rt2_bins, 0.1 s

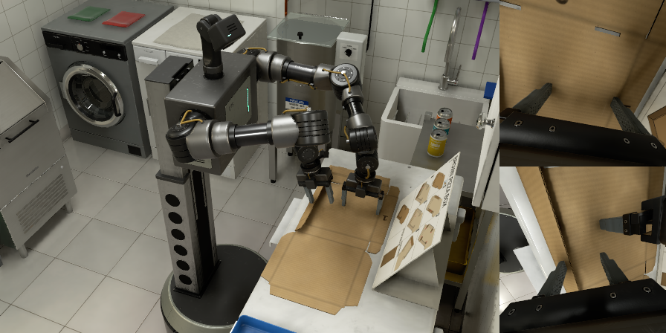R 434 -29 47, 30 -1 -95, 95 -4 30, 63. L 566 16 15, 0 0 -100, 100 -5 0, 110. Base. Camera 747 -1412 1290, -30 73 -61, 93 36 -3

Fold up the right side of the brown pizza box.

0 126 128 129 128 131 127 111 128 128 128 128 128 128 0 128 128 128
